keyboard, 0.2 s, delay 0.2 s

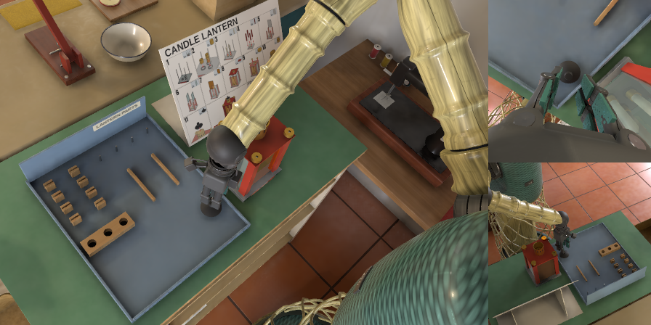R 88 964 486, 0 100 0, 39 0 92, 36. Base. Camera 1056, 14 85 51, 99 -17 0

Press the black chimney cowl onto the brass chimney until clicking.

> a1 f15 s1
